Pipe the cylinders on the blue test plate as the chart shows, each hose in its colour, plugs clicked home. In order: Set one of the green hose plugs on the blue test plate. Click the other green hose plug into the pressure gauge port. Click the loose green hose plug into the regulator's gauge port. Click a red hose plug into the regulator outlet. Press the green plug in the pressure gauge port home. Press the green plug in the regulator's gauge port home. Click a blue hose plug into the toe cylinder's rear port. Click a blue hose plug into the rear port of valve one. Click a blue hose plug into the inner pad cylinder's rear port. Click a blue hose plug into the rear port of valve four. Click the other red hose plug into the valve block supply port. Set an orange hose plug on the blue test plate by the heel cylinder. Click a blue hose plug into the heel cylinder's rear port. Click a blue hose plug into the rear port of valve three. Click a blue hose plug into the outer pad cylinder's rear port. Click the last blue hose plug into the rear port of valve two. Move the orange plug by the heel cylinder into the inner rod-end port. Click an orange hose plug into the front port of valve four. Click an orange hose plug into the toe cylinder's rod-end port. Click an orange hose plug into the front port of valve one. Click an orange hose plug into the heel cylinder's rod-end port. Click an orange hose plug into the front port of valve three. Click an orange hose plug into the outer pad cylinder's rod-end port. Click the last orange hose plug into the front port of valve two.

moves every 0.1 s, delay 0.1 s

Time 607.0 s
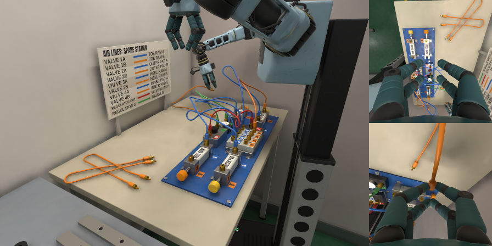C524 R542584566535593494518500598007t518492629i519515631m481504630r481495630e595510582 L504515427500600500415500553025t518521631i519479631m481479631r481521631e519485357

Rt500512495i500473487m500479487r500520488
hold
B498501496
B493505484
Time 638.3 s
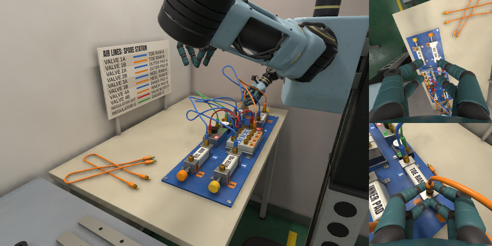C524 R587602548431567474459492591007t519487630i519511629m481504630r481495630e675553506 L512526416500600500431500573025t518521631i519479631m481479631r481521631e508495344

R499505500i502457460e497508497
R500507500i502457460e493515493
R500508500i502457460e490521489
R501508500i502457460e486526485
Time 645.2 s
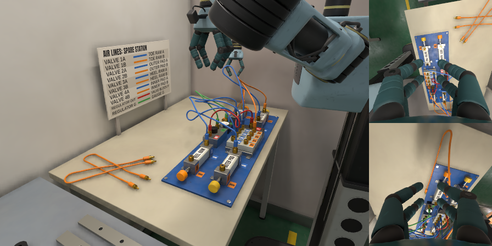C524 R575569576495598483597500474026t519479631i519521631m481521631r481479631e643516545 L521526404500600500422500562025t518521631i519479631m481479631r481521631e527495333

R521499503500506500500 B492493522
R521499504500506500500 B492493523
R521499504500506500500 B492493524
R522499504500506499500 B492493524
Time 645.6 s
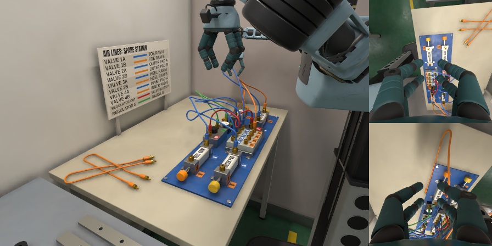C524 R575568576495598483596501474026t519479631i519521631m481521631r481479631e644517547 L527526399500600500418500557025t518521631i519479631m481479631r481521631e537495328

R522500504500506499500 B491493524
R522499504500506500500e515507494 B491492525
R523499504500506500500e516509494 B491492525
R523499505500507500500 B491492525
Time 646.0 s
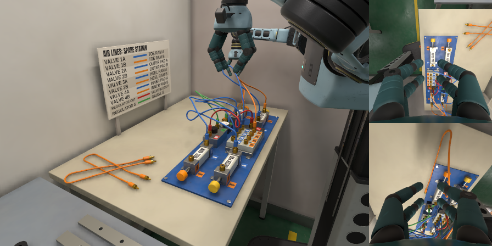C524 R575568576495598483597500474026t519479631i519521631m481521631r481479631e645518549 L533526394500600500414500550025t518521631i519479631m481479631r481521631e549495324

R522500505500507500500 B491493525
R522500504500507500500 B491493525
R523499504500506500500 B492493525
R523499504500506500500 B492492524
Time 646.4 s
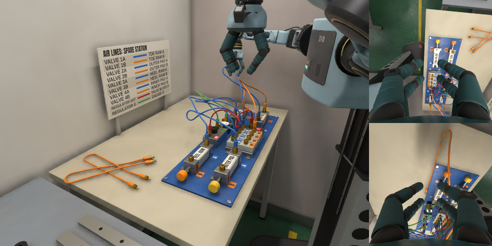C524 R575569576495598483596500474026t519479631i519521631m481521631r481479631e645521550 L540526389500600500410500544025t518521631i519479631m481479631r481521631e560496320

R522499504500506499500 B491492524
R522500505500506499500 B491493523
R522499504500506500500 B492493523
R520499503500506500500 B493493522
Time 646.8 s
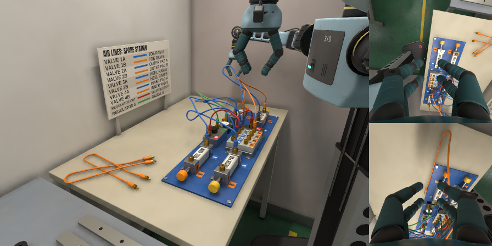C524 R575569576495598483597500474026t519479631i519521631m481521631r481479631e646523552 L547525385500600500407500537025t518521631i519479631m481479631r481521631e572496318

R519499503500506500500 B493494522
R519499504500505500500 B493494521
R518499503500505500500 B493494520
R518499503500505500500e512507495 B493494518
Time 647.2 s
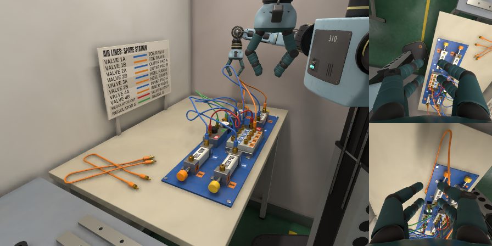C524 R575568576495598483596500474026t519479631i519521631m481521631r481479631e646524553 L553526382500600500405500531025t518521631i519479631m481479631r481521631e583496316

R517500503500505500500 B493495517
R516499503500504500500 B494495517
R515499502500504499500 B495495516
R513499502500504499500 B495496514
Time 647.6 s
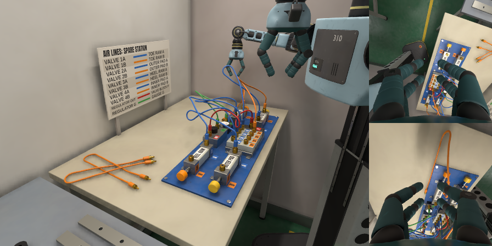C524 R575568576495598483596501474026t519479631i519521631m481521631r481479631e647526554 L558525379500600500404500526025t518521631i519479631m481479631r481521631e592495316

R512500502 B495497512
R512499502500503500500 B496497511
R511499501500503500500 B497497510
R509499501 B497497509
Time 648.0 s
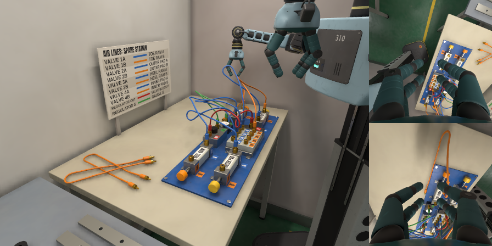C524 R576568576495598483596500473026t519479631i519521631m481521631r481479631e647527554 L562526378500600500403500523025t518521631i519479631m481479631r481521631e598495315

R507499501500502500500 B497498507
R506499501 B498498506
R506499500 B499499504
B499499503
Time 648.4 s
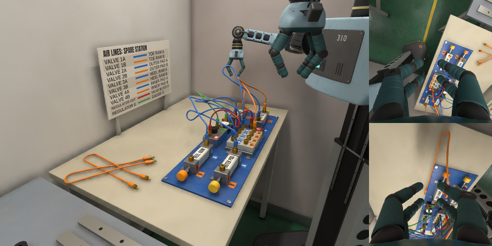C524 R576568577495598483596500473026t519479631i519521631m481521631r481479631e647527555 L564526377500600500402500521025t518521631i519479631m481479631r481521631e602495315

hold
hold
hold
L501501499
R501498499e499504500 L501504499e500504500
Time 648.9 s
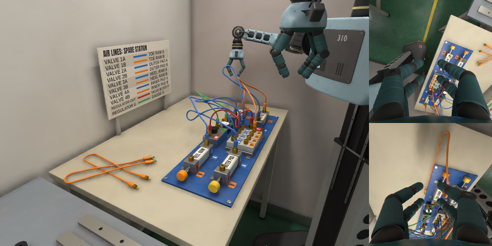C524 R576568577496598483596500473026t519479631i519521631m481521631r481479631e647527555 L564526377500600500402500520025t518521631i519479631m481479631r481521631e603495315

Re498508501 L502509499e500509500
Re497513501 L502514499e500515500
Re497516502 L502518499e500519500
Re496519502 L501521499e500522500
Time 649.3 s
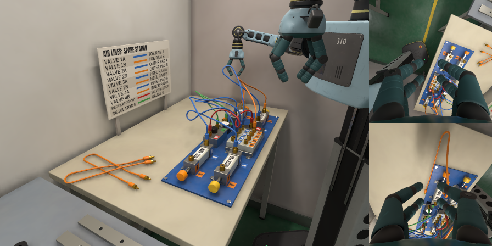C524 R576568577495598483596500473026t519479631i519521631m481521631r481479631e647529555 L564529377500600500402500520025t518521631i519479631m481479631r481521631e603498315

Re495521502 L501523499e500524500
Re494521502 L502523499e500524500
Re494520502 L502522499e500523500
Re494518502 L502520499e500520500
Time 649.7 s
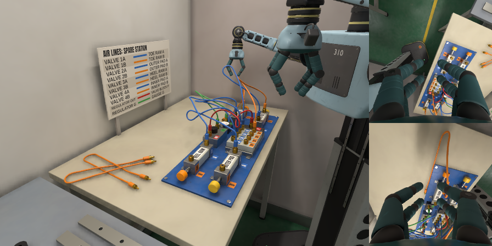C524 R576568577495598483596500473026t519479631i519521631m481521631r481479631e645536556 L564537377500600500402500520025t518521631i519479631m481479631r481521631e602505316

R501500499e495514502 L501516498e500517500
Re496510501 L501511499e500512500
L501506499
hold
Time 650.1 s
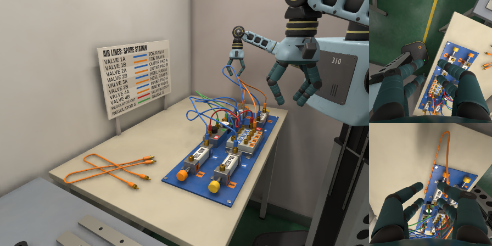C524 R576568577495598483596500473026t519479631i519521631m481521631r481479631e644541556 L564542377500600500402500520025t518521631i519479631m481479631r481521631e603511315

hold
R501501500
R499506503500501500500
R495514507500502500500e500491501
R489530514500504500500e498484502
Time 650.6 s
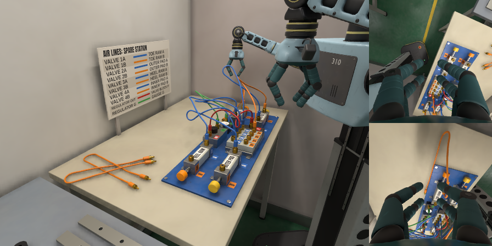C524 R576569577495598483596500473026t519479631i519521631m481521631r481479631e643541556 L564542377500600500402500520025t518521631i519479631m481479631r481521631e602512316

R486547519500507500500e496486502
R488565518501510501500e497495501
R495578512501513501500e500502500
R509581500501514501500e513506496
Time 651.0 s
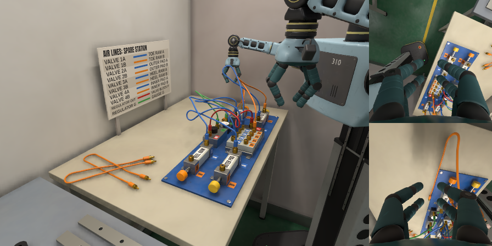C524 R571582582495598482594499467026t519479631i519521631m481521631r481479631e642537557 L564542377500600500402500520025t518521631i519479631m481479631r481521631e602512316

R523576490501513501500e522508493
R530554483501510501500
R531532482501507501500 L502500498
R523514485
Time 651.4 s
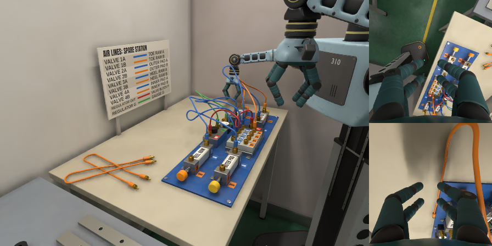C524 R576607581493598484589499454025t519479631i519521631m481521631r481479631e647539555 L564542377500600500402500520025t518521631i519479631m481479631r481521631e603512315

R515505490
R507502495500501500500
hold
hold
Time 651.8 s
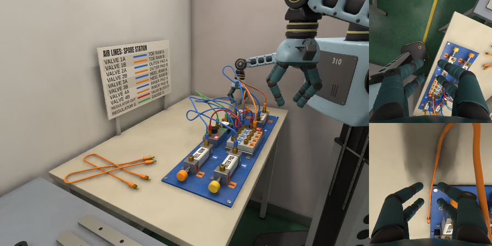C524 R582611577492599485587500451025t519479631i519521631m481521631r481479631e653539553 L564542377500600500402500520025t518521631i519479631m481479631r481521631e603512315

hold
hold
R503501499
R504504499
R506510499
